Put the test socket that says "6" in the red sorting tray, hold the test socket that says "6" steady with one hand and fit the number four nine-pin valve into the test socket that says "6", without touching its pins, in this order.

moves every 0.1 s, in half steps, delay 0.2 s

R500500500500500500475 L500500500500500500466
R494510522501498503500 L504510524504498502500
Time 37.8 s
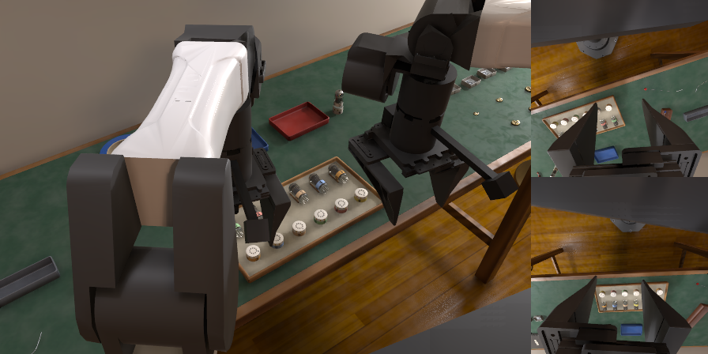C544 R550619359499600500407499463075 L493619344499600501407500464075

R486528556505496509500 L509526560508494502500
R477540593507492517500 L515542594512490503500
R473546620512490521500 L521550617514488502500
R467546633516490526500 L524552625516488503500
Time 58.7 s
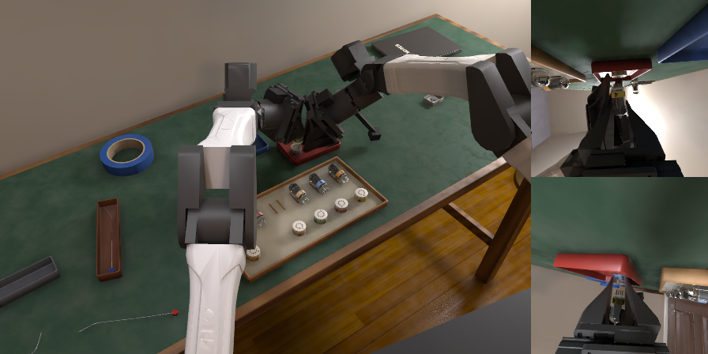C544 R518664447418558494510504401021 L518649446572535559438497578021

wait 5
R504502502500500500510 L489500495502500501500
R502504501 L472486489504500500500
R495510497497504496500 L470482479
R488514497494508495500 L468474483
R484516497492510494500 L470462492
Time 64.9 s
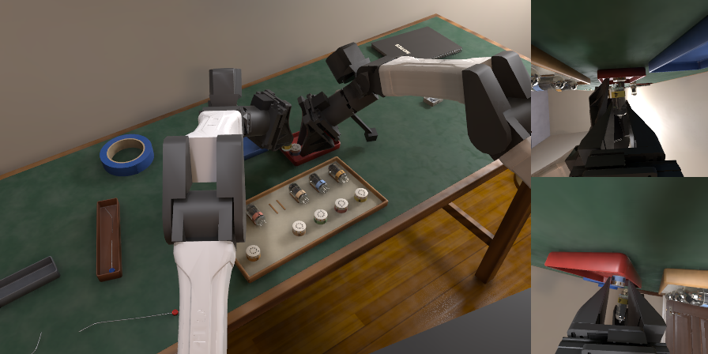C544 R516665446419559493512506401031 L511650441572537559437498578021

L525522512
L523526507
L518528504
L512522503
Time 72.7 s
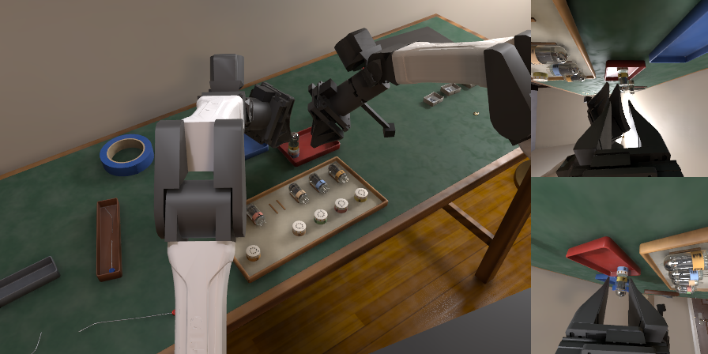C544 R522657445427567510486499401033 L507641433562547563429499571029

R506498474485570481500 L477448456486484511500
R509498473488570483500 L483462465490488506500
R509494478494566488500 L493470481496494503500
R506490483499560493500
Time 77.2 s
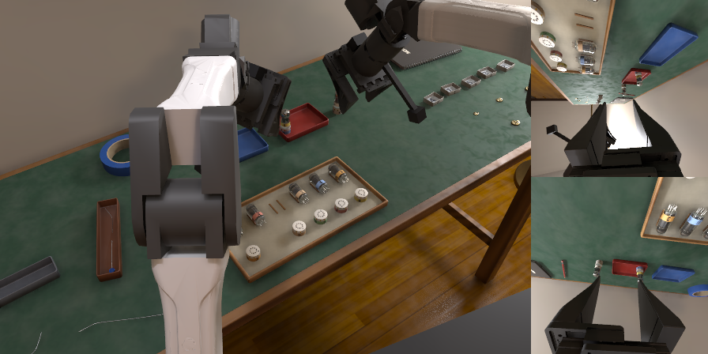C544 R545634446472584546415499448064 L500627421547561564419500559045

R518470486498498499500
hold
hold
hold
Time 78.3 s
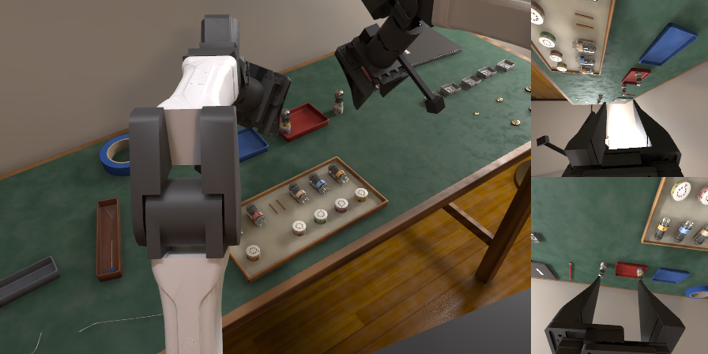C544 R549632443473586543415500448064 L500627421547561564419500559045

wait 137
R504482497
L501478498502498501500
hold
hold
L500476500
done
